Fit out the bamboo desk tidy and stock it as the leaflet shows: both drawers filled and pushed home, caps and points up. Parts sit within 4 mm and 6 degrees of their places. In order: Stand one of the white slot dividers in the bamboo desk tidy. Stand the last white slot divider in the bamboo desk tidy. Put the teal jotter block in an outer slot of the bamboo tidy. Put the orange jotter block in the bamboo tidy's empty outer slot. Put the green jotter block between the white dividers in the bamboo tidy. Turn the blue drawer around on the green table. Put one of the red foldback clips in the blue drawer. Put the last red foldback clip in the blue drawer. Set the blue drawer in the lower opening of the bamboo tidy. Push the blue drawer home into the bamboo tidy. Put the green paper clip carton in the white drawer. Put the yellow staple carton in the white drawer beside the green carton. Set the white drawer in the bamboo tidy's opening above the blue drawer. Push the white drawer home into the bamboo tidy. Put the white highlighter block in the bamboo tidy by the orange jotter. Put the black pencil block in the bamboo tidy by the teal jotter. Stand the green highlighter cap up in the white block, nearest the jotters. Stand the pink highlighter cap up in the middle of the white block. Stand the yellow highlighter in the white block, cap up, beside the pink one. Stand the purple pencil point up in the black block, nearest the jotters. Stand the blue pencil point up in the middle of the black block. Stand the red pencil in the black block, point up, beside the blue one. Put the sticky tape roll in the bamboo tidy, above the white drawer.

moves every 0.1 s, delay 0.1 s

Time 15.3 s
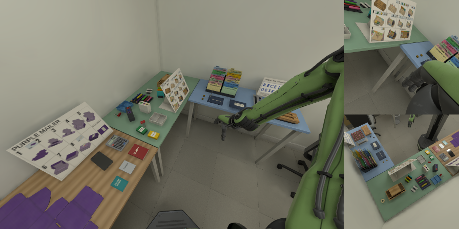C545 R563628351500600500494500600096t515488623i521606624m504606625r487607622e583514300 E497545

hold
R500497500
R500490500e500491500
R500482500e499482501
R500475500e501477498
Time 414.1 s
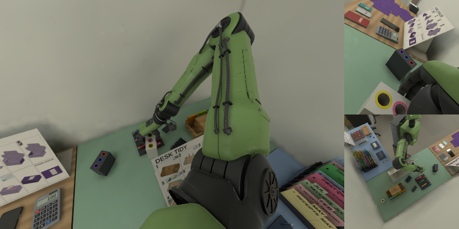C546 R468623327500600500402500480044t516516624i524575625m507576625r489543556e532517343 E451546

B500500432
B500500439
B500500449
B500500461
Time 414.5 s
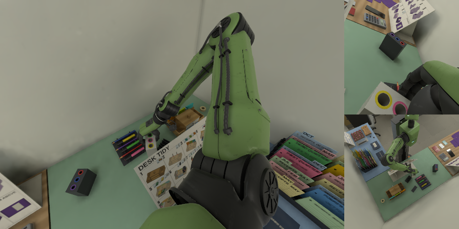C546 R468623327500600500402500480044t516516624i524575625m507576625r489543556e533517342 E451546

B500500473
B500500486
hold
hold
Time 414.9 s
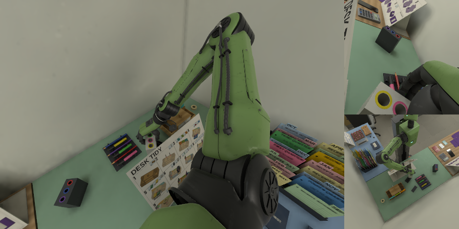C546 R468623327500600500402500480044t516516624i524575625m507576625r489543556e535517342 E451546

Rt504530492 B500500500
R500497500
R500493500e500493500
R500490500e500491500
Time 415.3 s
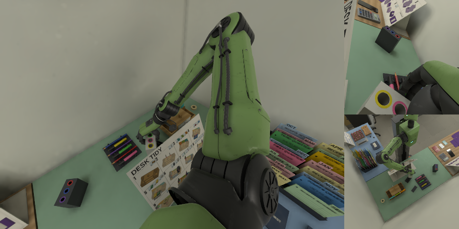C546 R468623327500600500402500480044t517516624i524576625m507575625r489543556e536518342 E451546

R500493499
hold
hold
hold
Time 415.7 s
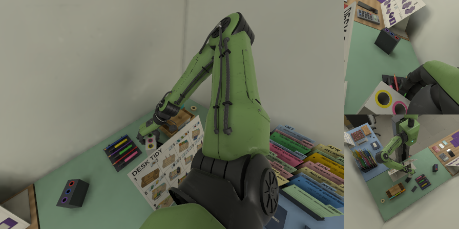C546 R468623327500600500402500480044t517517624i524576625m507575625r489543556e536517342 E451546

Rt501529493m499485496
hold
R500500505500498500500
R501502514500495500500
R503505525500492500500
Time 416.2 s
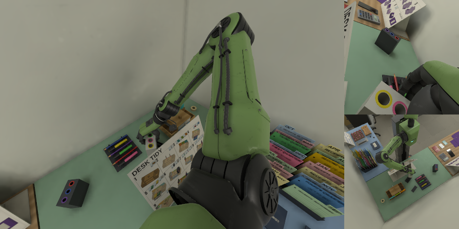C546 R468623328500600500402500479044t517516625i524576625m506575625r489543556e536517342 E451546

R508507536500488499500
R512506542500485499500
R516504544500484500500
R519501543501485500500
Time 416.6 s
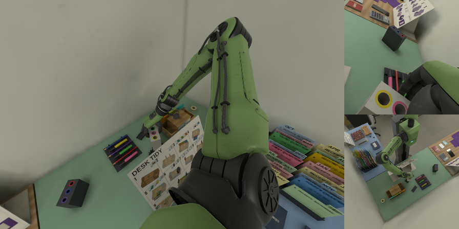C546 R472626342501600500407500462044t517516625i524576625m506575625r489543556e535520343 E451546

R522499543501485499500
R525496542500485499500t500530492
R527492542500485499500
R524491535501487499500
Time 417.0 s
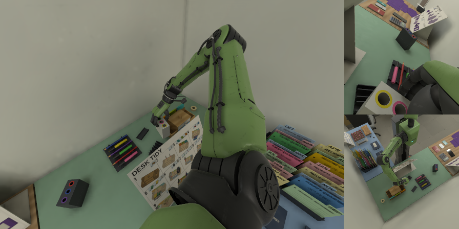C546 R481625361500600500419500442044t517516625i524576625m506575625r489543556e534524345 E451546

R517492524501491499500
R509495513500495498500
R503497505
hold
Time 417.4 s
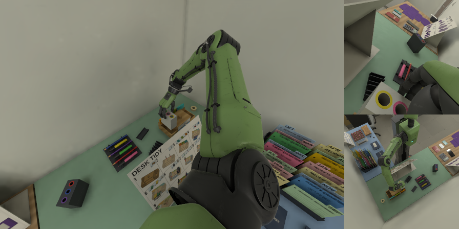C546 R490622373501600500428501431044t515517624i524576625m506576626r489543556e531526346 E451546

R499500500501500500500
hold
hold
R500498500500499500500
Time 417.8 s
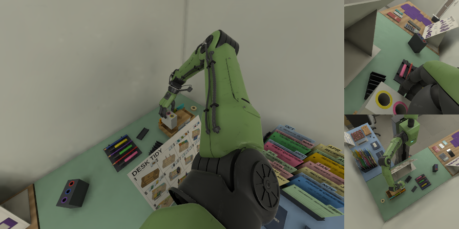C546 R490622373501600501428501430044t515517624i524576625m506576626r489543556e531526346 E451546

R500497500500498501500
hold
hold
hold
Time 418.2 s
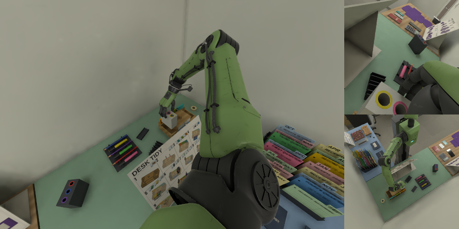C546 R490621373500600501430501429044t515517624i524576625m506576626r489543556e531526346 E451546

R500502500
R500508500e500509500
R500517499e500518500
R500522500e500522500
R499523501e500522500
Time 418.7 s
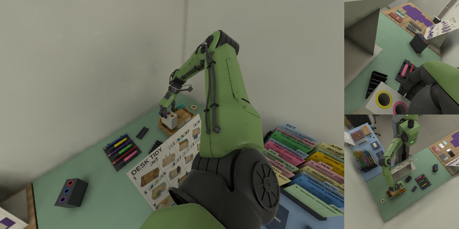C546 R490622373500600501430501429044t515517624i524576625m506576626r489543556e531527346 E451546

R499520500e500521500
R499513500e500516500
hold
hold
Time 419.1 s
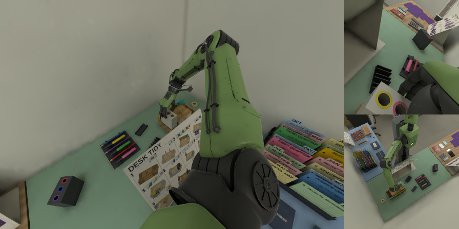C546 R490621373500600501429501429044t515517624i524576625m506576626r489543556e531526346 E451546

hold
hold
hold
R501499502
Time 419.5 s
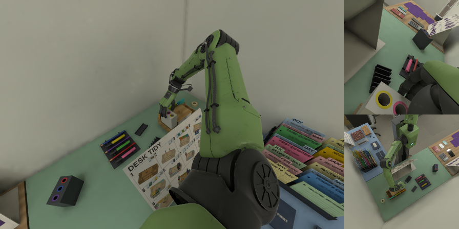C546 R490621373500600501429501429044t515517624i524576625m506576626r489543556e531526346 E451546

R501498504501500500500
R500498503
R500499501t503529493m499485495
hold
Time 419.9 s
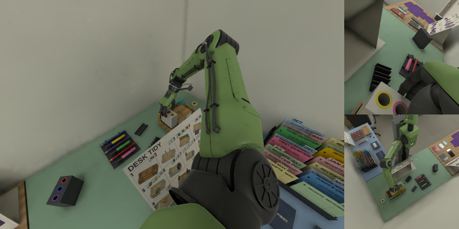C546 R490621375500600501429501429044t515517624i524576625m506576626r489543556e531526346 E451546

hold
R500502500
R500507500e500507500
R500511500e500512500
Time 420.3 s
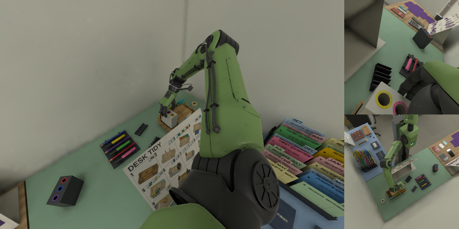C546 R490621375500600502430501429044t516516624i524576625m506575625r489543556e531526346 E451546

R499510501e500511500
hold
hold
hold
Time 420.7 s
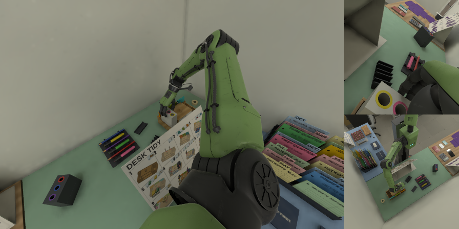C546 R490620375500600501430501429044t516516625i524576625m506575625r489543556e531526346 E451546

hold
hold
R500503500e500503500
R500511500t501530492m500485495e500511500
R500518500e500518500
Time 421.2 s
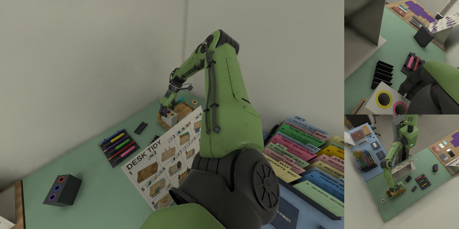C546 R490621375500600501430501429044t516516625i524576625m506575625r489543556e531526346 E451546

R499520501e500520500
R499517501e500518500
R499510500e500511500
hold
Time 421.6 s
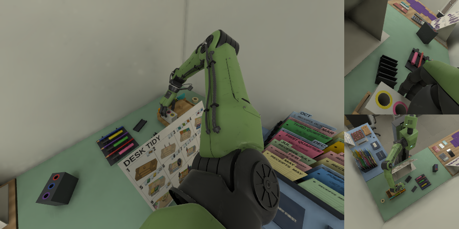C546 R490621375500600501429501429044t515516624i524576625m506575625r489543556e531526346 E451546

hold
Rt501528493i499486497m500486495
R501501500t500514498i499493499m500493498
Rt500499500i500501500m499500500
Rt500498500i500502500m500501500
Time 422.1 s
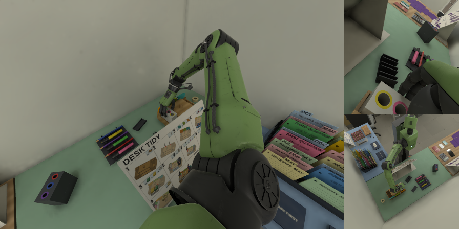C546 R490620375501600502429502429044t516516624i524575625m507575625r489543556e531526346 E451546

Rt500497500i500503500m500502500
Rt500496500i500503500m500503500
Rt500492500i500507500m500507500r500499503
Rt499492500i500505500r501498506
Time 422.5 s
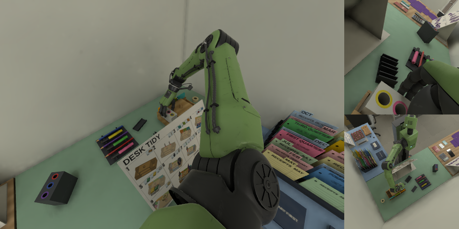C546 R490620375501600502429502429049t516515624i524579625m506579625r489543556e531526346 E451546

Rt499493500i500503500m500504500r501497507
Rr500498506
Rr500499504
Rt499499500
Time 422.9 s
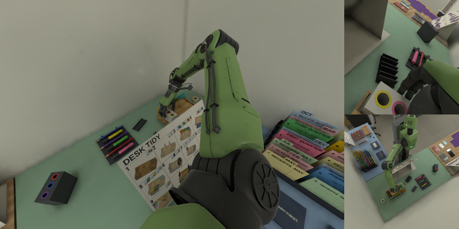C546 R490620375501600502429502429061t515508624i524584625m506584625r490541562e531526346 E451546

hold
Rt499500500r500500501
hold
Rt499501500
R500498500e501497500
R500491500t499502500e501490500
R500482499t500502500e501483500
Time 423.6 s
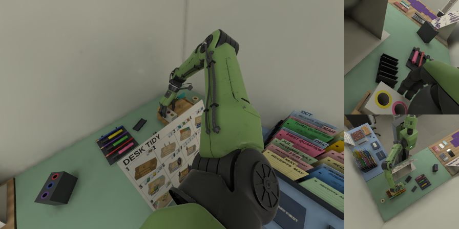C546 R490620375501600502429502429061t514508624i524584625m506584625r490540566e531526346 E451546

R500476499e501478500
R501475499t501501500e501477500
R501478499e501478500
R500486499e500483500
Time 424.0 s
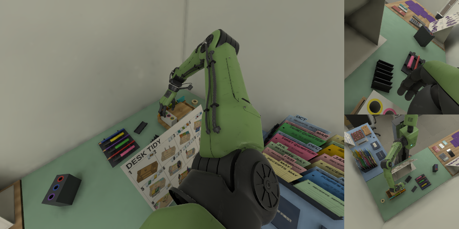C546 R490620375500600501429501429059t514510624i524584625m506584625r490540566e531525346 E451546

R500494499
hold
hold
hold
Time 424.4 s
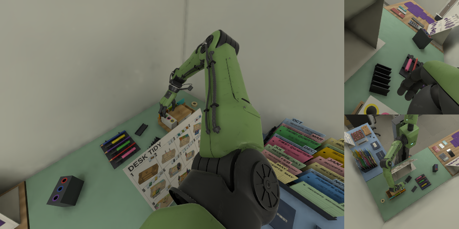C546 R490621375500600501430501429059t515510624i524584625m506584625r490540566e531526346 E451546

hold
B498500500
B489500500
B474500500
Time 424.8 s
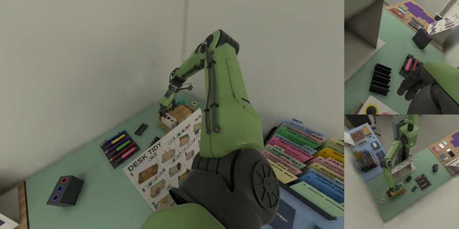C546 R490620375500600501429501429059t515510624i524584625m506584625r490540566e531526346 E451546

B461500500
B455500500
B459500500
B471500500
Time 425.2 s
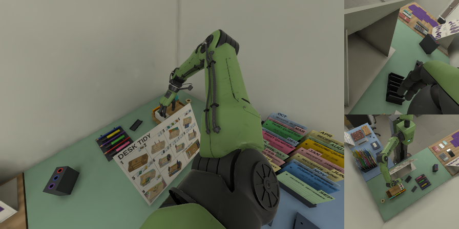C546 R490620375500600502430501429059t515510624i524584625m506584625r490540566e528526348 E451546

B487500500
B498500505
B501500515
B501500526
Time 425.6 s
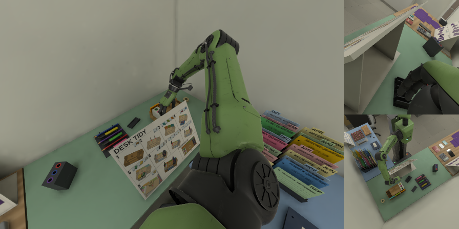C546 R490620375500600502429501429059t515510624i524584625m506584625r490540566e531526346 E451546

R500499498 B500500536
R499499499 B500500545
B500500554
R498500500 B500500561
